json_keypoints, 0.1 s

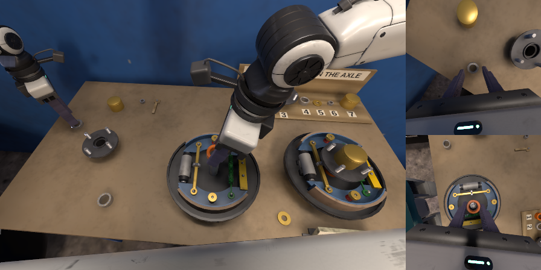R 340 -51 162, 10 23 -97, 92 -40 0, 39. L 583 424 51, 1 0 -100, -80 -59 -1, 54. Base. Head -4 54. Camera 143 -5 508, 58 -4 -81, -7 -100 0
{"right": {"points": [328.3, -78.8, 277.8, 313.4, -39.6, 161.5, 367.4, -63.1, 161.6]}, "left": {"points": [582.3, 424.0, 171.5, 553.2, 402.3, 51.2, 612.9, 446.3, 51.7]}, "base": [0.0, 0.0, 0.000], "head": [-0.074, 0.947]}

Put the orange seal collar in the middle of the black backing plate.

{"right": {"points": [329.5, -79.0, 270.8, 318.9, -41.8, 154.7, 363.7, -61.3, 154.6]}, "left": {"points": [583.0, 424.9, 148.2, 553.8, 403.3, 28.0, 613.5, 447.2, 28.4]}}
